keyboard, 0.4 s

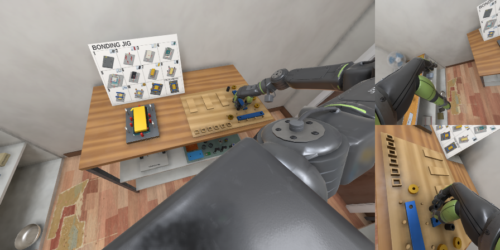R 277 546 488, 0 100 0, -88 0 47, 11, tips 15 32 124, 24 58 126, 6 57 125, -10 40 65, -21 39 59. L -523 102 15, 0 100 0, 60 0 -80, 96, tips 15 12 123, 21 -106 124, 4 -106 125, -13 -107 122, -28 -104 102. Base. Head -37 56. Camera 581, 0 83 56, 100 0 0

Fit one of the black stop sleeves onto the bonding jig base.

R> a12 r24 s1 x11 index 0 -2 0 middle 0 -2 -1 ring 0 0 -2 little 0 1 -2
